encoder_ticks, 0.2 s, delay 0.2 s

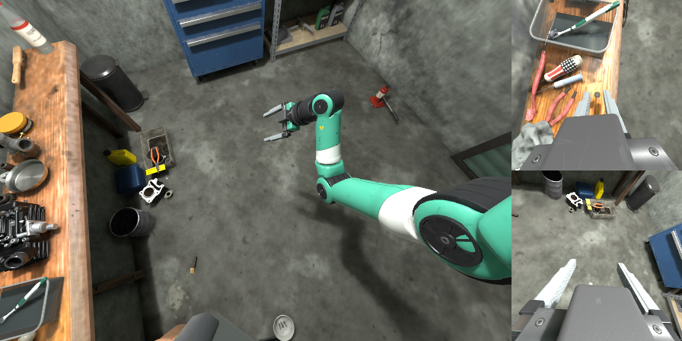R joints 42 19 118 -151 107 116, 386 -393 49, 62 7 -78, 51 -80 33, 80. L joints 38 59 48 -156 93 121, 506 463 55, 41 -20 -89, -44 -90 0, 24. Torso joints 37. Base. Camera 229 -48 578, 19 -31 -93, -86 -51 0
2525,2266,3392,333,3263,3366,80,2476,2718,2591,277,3109,3421,24,37,0,0,2048

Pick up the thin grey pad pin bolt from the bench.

2525,2266,3392,333,3262,3366,80,2473,2717,2577,276,3093,3418,24,37,0,0,2048
